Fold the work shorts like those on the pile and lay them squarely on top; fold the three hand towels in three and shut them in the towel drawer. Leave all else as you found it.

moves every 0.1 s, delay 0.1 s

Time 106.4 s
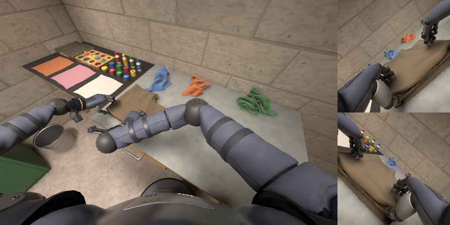C553 R460626329511593535529463588045t515517624i521577625m504576625r488577622l473579609e524577308 L417627353525594525437535431045t515483624i521423625m504424625r488423621l473421610e366574252 E500553

R500499500 L500498500
R500499500e498495501
Re498495501
hold
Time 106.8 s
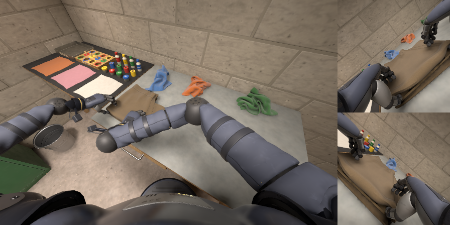C553 R460626329510593535529463588045t515517624i521577625m504576625r488577622l473579609e524576308 L417626353525594525437535431045t515483624i521423625m504424625r488423621l473421610e366574252 E500553

hold
R499490497499500501500e498487503 L500489498499500501500
R498480494498500501500e496476505 L499479496497500501500
R498475495497500501500e497474505 L498474496497499502500
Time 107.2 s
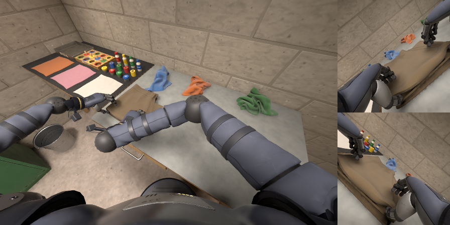C553 R459622327510594534530465589045t515517624i521577625m504576625r488577622l473579609e523571309 L417622352524594523437533430045t515483624i521423625m504424625r488423621l473421610e365571252 E500553

R499476498497501501500e501477505 L499475498497499502500
R501476502498500502500e502479505 L502475502
R504476506498500501500e507482506 L504476506498500501500
R506476509498500501500e509483506 L505476509498500501500
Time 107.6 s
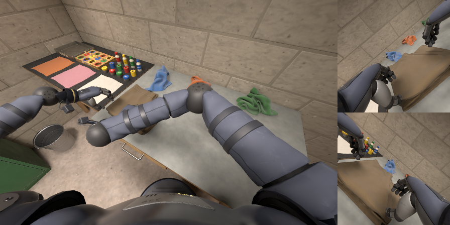C553 R459613328508595531530468590045t515517624i521577625m504576625r488577622l473579609e524563311 L417613352522595521437530429045t515483624i521423625m504424625r488423621l473421610e365568252 E500553

R506478510498500501500 L506478511498500501500
R504486507 L505486507
R502495503
hold
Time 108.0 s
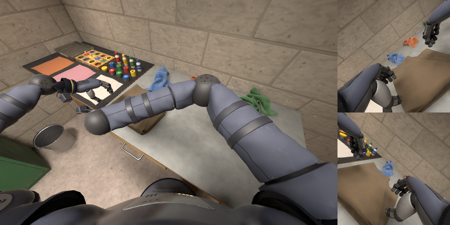C553 R461605331507595529531470590045t515517624i521577625m504576625r488577622l473579609e527558313 L419605356521596518437528428045t515483624i521423625m504424625r488423621l473421610e365569256 E500553

hold
B499500501
B492500511
B479499529
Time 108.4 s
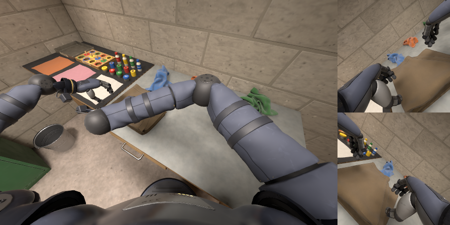C553 R461605331507595529531470590045t515517624i521577625m504576625r488577622l473579609e528558313 L419605355521596518437528428045t515483624i521423625m504424625r488423621l473421609e366569256 E500553

R499499496 L498498497 B467499547
R497497492 B459498556
R498497494 L498497494 B459498557
B466498548
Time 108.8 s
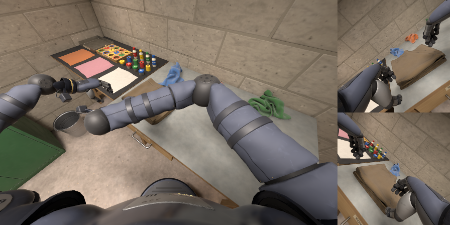C553 R461605331507595529531470590045t515517624i521577625m504576625r488577622l473579609e528558314 L419605356521596519437528428045t515483624i521423625m504424625r488423621l473421609e366569257 E500553

L503501503 B478499529
R503502506
R503502505 L504502505
hold
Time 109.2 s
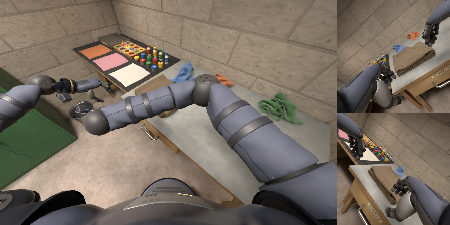C553 R461605331507595529531470590045t515517624i521577625m504576625r488577622l473579609e527558313 L419605356521596519437528428045t515483624i521423625m504424625r488423621l473421609e366569256 E500553

hold
hold
hold
hold
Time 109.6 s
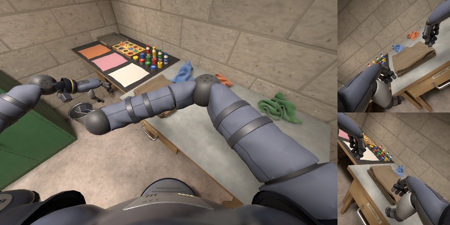C553 R461605331507595529531470590045t515517624i521577625m504576625r488577622l473579609e528558313 L419605356521596519437528428045t515483624i521423625m504424625r488423621l473421609e366569257 E500553

hold
hold
hold
R510499502499499500500t500497500i500503500m500503500r500503500l500503500 L502500497501500499500
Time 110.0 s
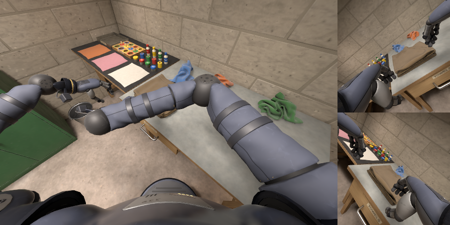C553 R461605331507595529531470590045t515517624i521577625m504576625r488577622l473579609e527558313 L419605356521596519437528428045t515483624i521423625m504424625r488423621l473421609e366569256 E500553

R521499507498498500500 L505501495503500498500
R532498511497496500500i500502500 L508502492504499497500
R540498512496495501500 L510503490505499497500
R546498513495495501500e555483510 L511506488506499496500
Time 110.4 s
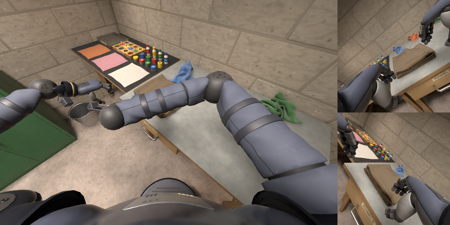C553 R471605334506596526527473593050t515514624i521579625m504579626r488580622l473582609e537557316 L421606353524594523438533429045t515483624i521423625m504424625r488423621l473421609e365567253 E500553

R549498513495495500500e557476506 L512509487506499496500
R550497511494494500500e561483501 L512511486506499495500
R551499510494494500500e564491496 L513512485507499495500
R551499509495494500500e563493491 L513515485507499495500
